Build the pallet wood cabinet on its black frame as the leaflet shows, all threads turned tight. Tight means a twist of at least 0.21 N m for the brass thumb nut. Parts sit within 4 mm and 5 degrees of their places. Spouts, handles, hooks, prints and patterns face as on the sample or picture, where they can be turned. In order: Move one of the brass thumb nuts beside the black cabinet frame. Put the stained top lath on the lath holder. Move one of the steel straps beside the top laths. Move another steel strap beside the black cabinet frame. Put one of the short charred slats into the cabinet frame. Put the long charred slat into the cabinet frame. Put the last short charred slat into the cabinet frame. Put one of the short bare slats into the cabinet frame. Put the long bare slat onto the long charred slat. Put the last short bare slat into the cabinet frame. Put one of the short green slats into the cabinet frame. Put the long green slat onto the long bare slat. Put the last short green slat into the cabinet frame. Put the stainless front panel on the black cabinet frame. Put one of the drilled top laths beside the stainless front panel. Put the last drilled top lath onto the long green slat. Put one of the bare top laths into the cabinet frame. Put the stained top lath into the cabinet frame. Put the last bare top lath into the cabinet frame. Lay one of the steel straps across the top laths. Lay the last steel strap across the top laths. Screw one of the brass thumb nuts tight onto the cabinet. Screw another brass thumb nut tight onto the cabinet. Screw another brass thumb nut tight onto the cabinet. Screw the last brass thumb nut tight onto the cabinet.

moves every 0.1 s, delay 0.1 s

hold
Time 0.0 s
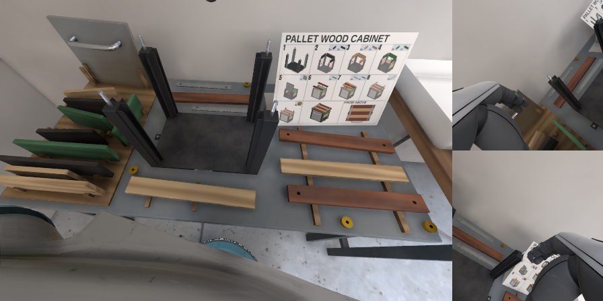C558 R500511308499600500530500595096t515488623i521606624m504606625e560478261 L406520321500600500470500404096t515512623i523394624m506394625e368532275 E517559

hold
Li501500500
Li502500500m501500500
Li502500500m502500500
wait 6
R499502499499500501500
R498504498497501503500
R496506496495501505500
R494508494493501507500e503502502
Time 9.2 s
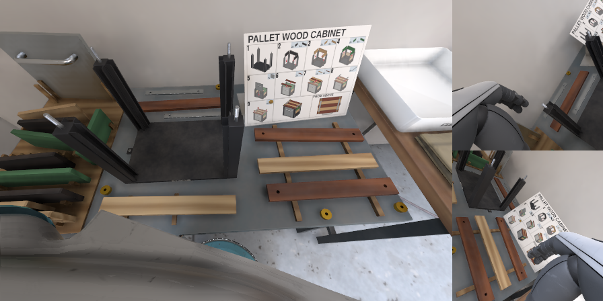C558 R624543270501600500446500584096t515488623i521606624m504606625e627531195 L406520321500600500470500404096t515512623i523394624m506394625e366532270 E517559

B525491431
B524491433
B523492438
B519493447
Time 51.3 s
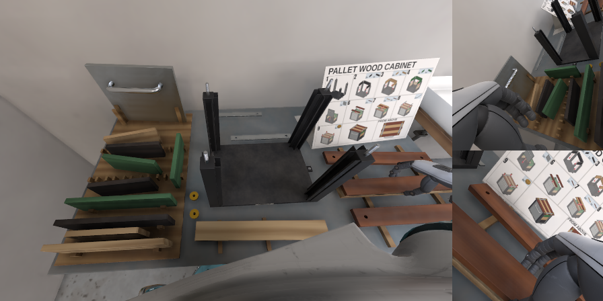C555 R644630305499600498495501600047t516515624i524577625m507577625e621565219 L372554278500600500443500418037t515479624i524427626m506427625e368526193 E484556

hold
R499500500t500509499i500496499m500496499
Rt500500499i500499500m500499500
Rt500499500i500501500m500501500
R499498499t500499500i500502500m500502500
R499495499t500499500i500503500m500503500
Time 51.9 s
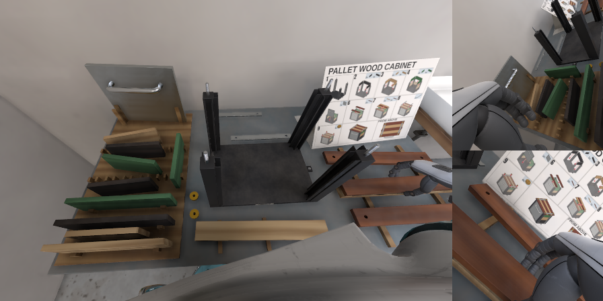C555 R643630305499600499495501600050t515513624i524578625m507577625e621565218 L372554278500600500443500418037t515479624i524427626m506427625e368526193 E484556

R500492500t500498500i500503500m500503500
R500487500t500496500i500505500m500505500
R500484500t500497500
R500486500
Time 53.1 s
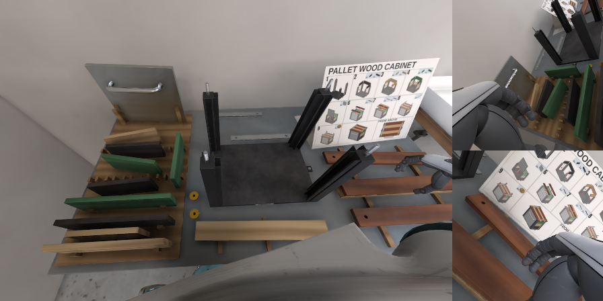C555 R643622305499600498495502600060t515509624i524584625m507584625e622561217 L372554278500600500443500418037t515479624i524427626m506427625e368526193 E484556

Rt500485500i494516500m499464470
Rt500483498i494516498m500467456
Rt500488498i494510497m502482463
hold
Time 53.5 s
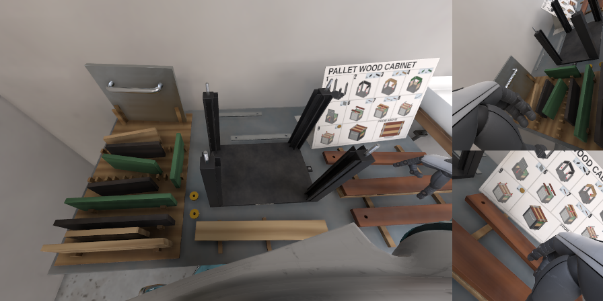C555 R643622305499600498495501600067t515492624i518603625m506545587e622561217 L372554278500600500443500418037t515479624i524427626m506427625e368526193 E484556

Rm500499493
Rm500500498
R500498500t500502501i500498501
R500490500i500496501
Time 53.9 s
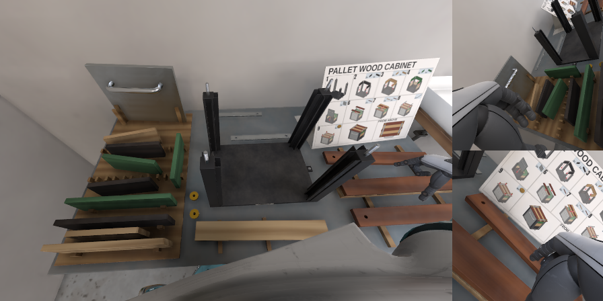C555 R643622305499600498495501600071t515488623i515604624m506544575e622561217 L372554278500600500443500418037t515479624i524427626m506427625e368526193 E484556

R500479501t500508502i500491502m500500498
R498465502t500502501i500499501m500500499e502489496
R495454504i500503499m500500501e503488498
R490450507m500500501
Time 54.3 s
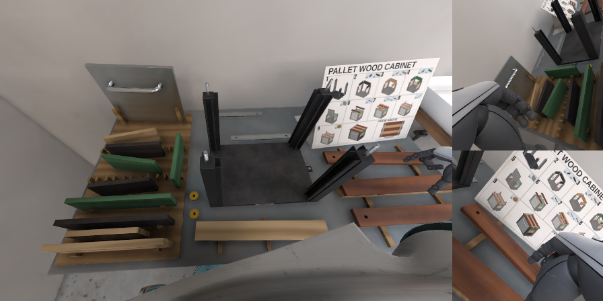C555 R643610306499600499495501600063t515493625i515598626m506544573e622558216 L372554278500600500443500418037t515479624i524427626m506427625e368526193 E484556

R484450512
R478453517i500501500
R474458520501500501500e508488514
R470463524e509490521
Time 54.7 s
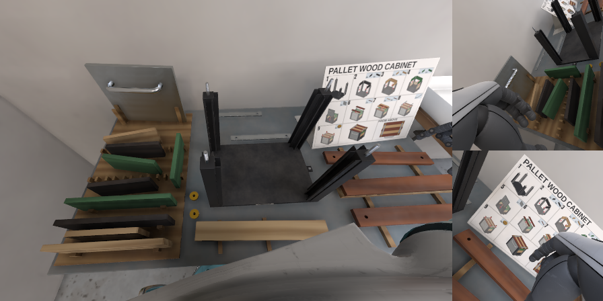C555 R635589312499600499495501600066t515492624i515602625m506544574e625550218 L372553278500600500443500418037t515479624i524427626m506427625e368526193 E484556

R466466526501500500500e510489526
R463470528e509489529 Le500500500
R462473528501500500500e509489531
R460477528501500500500e507491535 Le500503500
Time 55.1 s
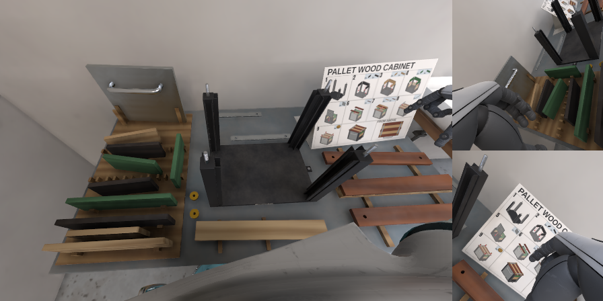C555 R620576323499600500495500600066t515492624i515602625m506544574e629546229 L372554278500600500443500418037t515479624i524427626m506427625e368525194 E484556

R459478528e505488539
R456485528501500500500e503489542
R454488528502500500500e501491541
R453490525
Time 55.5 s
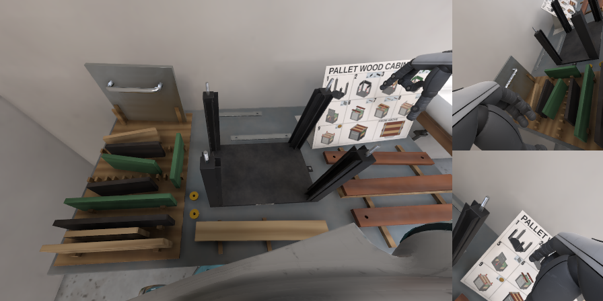C555 R602567336500600501495499600066t515492624i515602625m506544574e632541245 L372553278500600500443500418037t515479624i524427626m506427625e368526193 E484556

R452492523502501500500
R450493522
R450495521
R450500520501500501500
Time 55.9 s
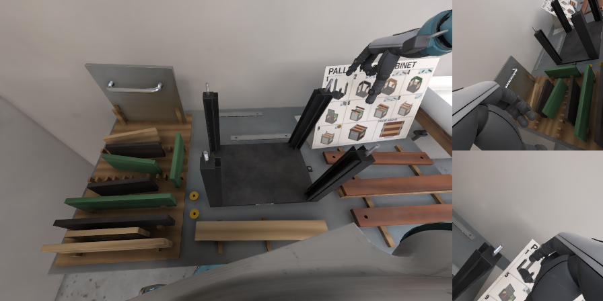C555 R581563346500600503496497600066t515492624i515602625m506544574e630536265 L372554278500600500443500418037t515479624i524427626m506427625e368526193 E484556

R451507520
R455517520502500500500
R459527519
R465536518
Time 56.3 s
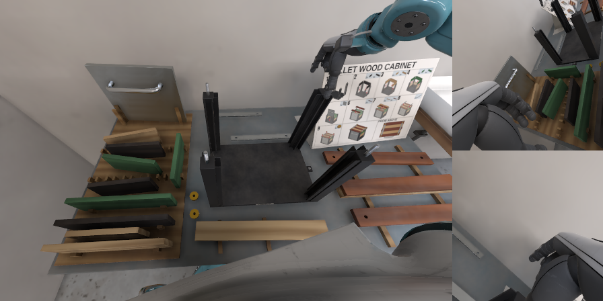C555 R561568355500600505497495600066t515492624i515602625m506544574e622533284 L372554278500600500443500418037t515479624i524427626m506427625e368526193 E484556

R470542517e482505525
R475546515
R479547514
R482550513501500500500
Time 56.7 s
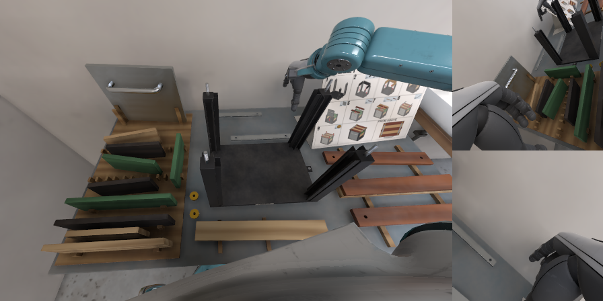C555 R548587363500600505496495600066t515492624i515602625m506544574e613536296 L372554278500600500443500418037t515479624i524427626m506427625e368526193 E484556

R483550513
R484551512e482518515
R485551512501499500500e479519515
R486549511e480521512
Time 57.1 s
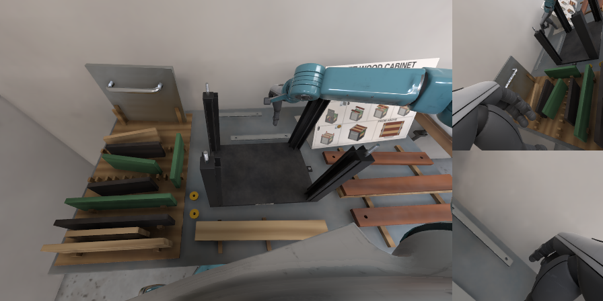C555 R541609368500600506496494600066t515492624i515602625m506544574e605544304 L372554278500600500443500418037t515479624i524427626m506427625e368526193 E484556

R488546509501500500500e480521510
R493537506
R497526502
R499514501
